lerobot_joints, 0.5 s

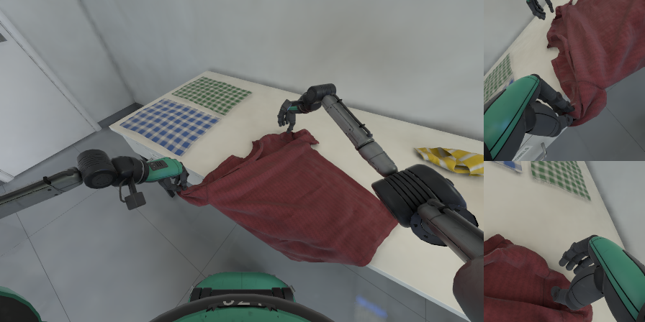R joints 60 24 -38 63 45 -64 -3, 686 -184 858, -1 -1 -100, 93 36 -1, 36, tips 15 21 124, 21 72 125, 4 73 125, -12 72 122, -28 75 109. L joints 19 77 -32 131 65 -44 4, 396 191 852, 3 -4 -100, -71 70 -5, 0, tips 14 -40 124, 23 -52 126, 6 -52 126, -12 -46 122, -27 -48 109. Torso joints 245. Base. Head 0 43. Camera 136 1 1293, 64 0 -77, 0 -100 0
{"right_j1.pos": 60.2, "right_j2.pos": 23.6, "right_j3.pos": -38.1, "right_j4.pos": 62.7, "right_j5.pos": 45.2, "right_j6.pos": -63.6, "right_j7.pos": -2.7, "right_grip.pos": 38, "right_thumb_x.pos": 15.2, "right_thumb_y.pos": 21.3, "right_thumb_z.pos": 124.2, "right_index_x.pos": 21.1, "right_index_y.pos": 72.2, "right_index_z.pos": 125.1, "right_middle_x.pos": 4.3, "right_middle_y.pos": 72.9, "right_middle_z.pos": 125.3, "right_ring_x.pos": -12.2, "right_ring_y.pos": 72.3, "right_ring_z.pos": 122.0, "right_little_x.pos": -27.8, "right_little_y.pos": 75.1, "right_little_z.pos": 109.0, "left_j1.pos": 18.7, "left_j2.pos": 77.4, "left_j3.pos": -32.3, "left_j4.pos": 131.3, "left_j5.pos": 64.6, "left_j6.pos": -43.6, "left_j7.pos": 3.9, "left_grip.pos": 0, "left_thumb_x.pos": 13.9, "left_thumb_y.pos": -40.4, "left_thumb_z.pos": 124.2, "left_index_x.pos": 22.8, "left_index_y.pos": -51.9, "left_index_z.pos": 126.2, "left_middle_x.pos": 5.5, "left_middle_y.pos": -52.2, "left_middle_z.pos": 126.3, "left_ring_x.pos": -12.4, "left_ring_y.pos": -46.5, "left_ring_z.pos": 121.8, "left_little_x.pos": -27.1, "left_little_y.pos": -48.4, "left_little_z.pos": 109.1, "t1.pos": 245.3, "forward.pos": 0.0, "left.pos": 0.0, "turn_left.pos": 0.0, "pan.pos": 0.0, "tilt.pos": 43.1}

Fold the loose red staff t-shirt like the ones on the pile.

{"right_j1.pos": 60.4, "right_j2.pos": 22.8, "right_j3.pos": -38.3, "right_j4.pos": 61.4, "right_j5.pos": 45.3, "right_j6.pos": -62.8, "right_j7.pos": -3.6, "right_grip.pos": 38, "right_thumb_x.pos": 15.1, "right_thumb_y.pos": 21.4, "right_thumb_z.pos": 124.2, "right_index_x.pos": 21.1, "right_index_y.pos": 72.0, "right_index_z.pos": 125.1, "right_middle_x.pos": 4.5, "right_middle_y.pos": 73.1, "right_middle_z.pos": 125.0, "right_ring_x.pos": -12.1, "right_ring_y.pos": 72.3, "right_ring_z.pos": 122.0, "right_little_x.pos": -27.8, "right_little_y.pos": 75.1, "right_little_z.pos": 109.0, "left_j1.pos": 18.7, "left_j2.pos": 77.4, "left_j3.pos": -32.3, "left_j4.pos": 131.2, "left_j5.pos": 64.8, "left_j6.pos": -43.6, "left_j7.pos": 3.8, "left_grip.pos": 0, "left_thumb_x.pos": 19.3, "left_thumb_y.pos": -75.9, "left_thumb_z.pos": 105.5, "left_index_x.pos": 18.9, "left_index_y.pos": -29.9, "left_index_z.pos": 115.7, "left_middle_x.pos": 5.0, "left_middle_y.pos": -39.7, "left_middle_z.pos": 119.5, "left_ring_x.pos": -12.4, "left_ring_y.pos": -46.4, "left_ring_z.pos": 121.8, "left_little_x.pos": -27.1, "left_little_y.pos": -48.4, "left_little_z.pos": 109.1, "t1.pos": 245.3, "forward.pos": 0.1, "left.pos": 0.0, "turn_left.pos": 0.0, "pan.pos": 0.0, "tilt.pos": 43.1}
